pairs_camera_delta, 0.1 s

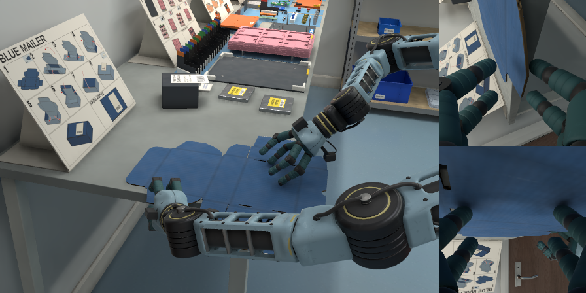R 126 43 1129, -76 61 20, 15 47 -87, 77, tips 18 -46 131, 19 47 131, -19 46 131, -19 -46 131. L -124 112 1013, -31 -15 94, -9 99 12, 30, tips 19 23 131, 19 -23 131, -19 -23 131, -19 23 131. Base. Camera 592, 4 -88 -47

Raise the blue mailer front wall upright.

R: position x=+0 y=+5 z=+3 rotation rx=+0.3 ry=+0.0 rz=-0.3 grip=-2 thumb thumb_x=+1 thumb_y=+0 thumb_z=+0 index index_x=+0 index_y=-1 index_z=+1 middle middle_x=+0 middle_y=+1 middle_z=+0 ring ring_x=+0 ring_y=+0 ring_z=+0 | L: position x=-2 y=-2 z=+6 rotation rx=-0.5 ry=-0.4 rz=+0.1 grip=-1 index index_x=+0 index_y=+0 index_z=+0 | base forward=+0 left=+0 turn_left=+0.0
